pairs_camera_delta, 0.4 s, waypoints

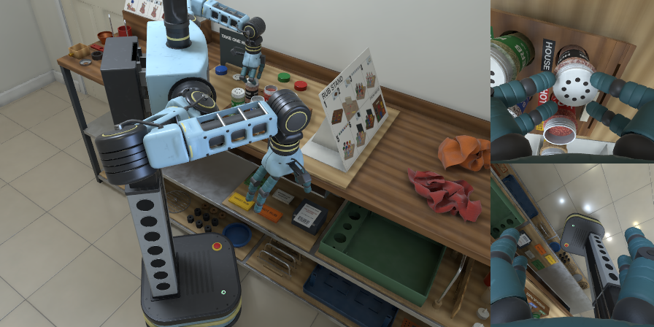R 77 65 901, -2 74 68, -88 30 -36, 112, tips 19 -66 131, 19 66 131, -19 66 131, -19 -66 131. L 27 -326 1585, -2 73 68, 38 -62 68, 32, tips 19 24 112, 19 -23 113, -19 -24 113, -19 23 112. Base. Camera 966, 2 -74 -67

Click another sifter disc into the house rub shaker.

R: position x=+2 y=-2 z=+1 rotation rx=-0.1 ry=-0.1 rz=+0.1 thumb thumb_x=+0 thumb_y=+0 thumb_z=+0 index index_x=+0 index_y=+0 index_z=+0 middle middle_x=+0 middle_y=+0 middle_z=+0 ring ring_x=+0 ring_y=+0 ring_z=+0 | L: position x=-17 y=-53 z=+35 rotation rx=-0.2 ry=-10.1 rz=-9.1 grip=+30 thumb thumb_x=+0 thumb_y=+17 thumb_z=+7 index index_x=+0 index_y=-14 index_z=+6 middle middle_x=+0 middle_y=-13 middle_z=+6 ring ring_x=+0 ring_y=+17 ring_z=+8 | base forward=+0 left=+0 turn_left=+0.0
